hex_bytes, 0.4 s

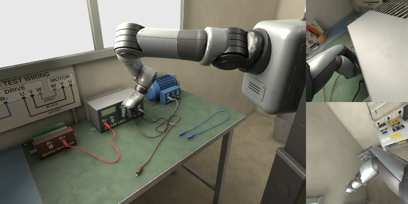R 688 0 1028, -62 39 68, 78 32 54, 96, tips 17 -13 122, 29 106 123, 6 107 125, -18 107 121. L -132 514 852, -6 99 9, 72 -1 69, 6, tips 16 -35 123, 24 -57 124, 6 -58 123, -14 -43 56. Base. Camera 566, -2 46 89, 100 3 0

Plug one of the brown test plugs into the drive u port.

800800800800800800000800800800800800800800800800800800800800800800800800800FFF7FF7FA801800800800800804805800800800800800800
